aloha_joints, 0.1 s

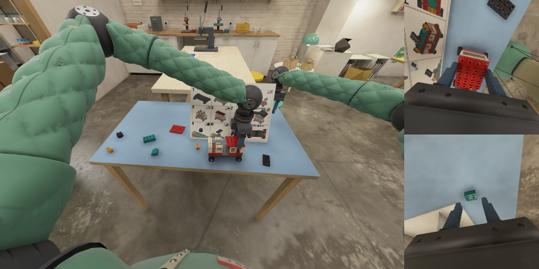R joints 90 41 -96 74 -79 95 -141, 898 -331 64, -24 3 -97, -11 -99 0, 46. L joints 109 17 -111 116 100 -69 11, 583 -107 102, 0 0 -100, -99 -11 0, 63. Torso joints 556. Base. Head 6 43. Camera 145 6 540, 72 8 -69, 11 -99 0
[1.907, 0.291, -1.930, 2.033, 1.750, -1.205, 0.190, 0.57, 1.578, 0.722, -1.683, 1.294, -1.387, 1.652, -2.463, 0.42, 0.556, 0.000, 0.000, 0.000, 0.107, 0.751]

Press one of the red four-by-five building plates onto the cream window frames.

[1.909, 0.290, -1.931, 2.034, 1.750, -1.205, 0.191, 0.66, 1.580, 0.724, -1.683, 1.298, -1.387, 1.652, -2.461, 0.42, 0.556, 0.000, 0.000, 0.000, 0.108, 0.751]
